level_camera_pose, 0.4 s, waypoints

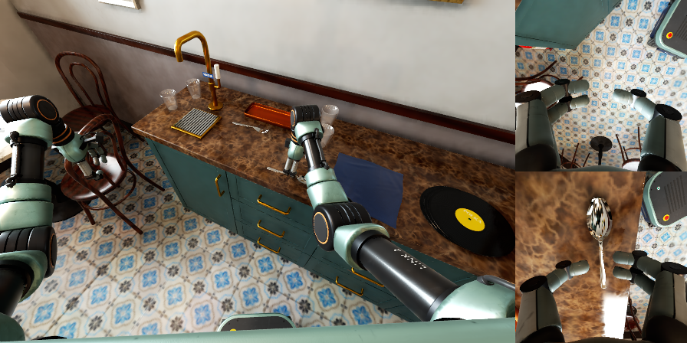R 137 605 498, 0 100 0, -46 0 -89, 30, tips 0 -24 130, 12 23 130, -12 23 130. L -502 520 429, 7 99 11, 35 8 -93, 30, tips 0 24 129, 12 -23 130, -12 -23 130. Base. Camera 1559, 0 78 63, 100 0 0
R534651375500600500454500411030t500500500i500500500m500500500 L375630357507599511535508407030t500500500i500500500m500500500 B500500500

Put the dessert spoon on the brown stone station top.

R534666374500600500456500410030
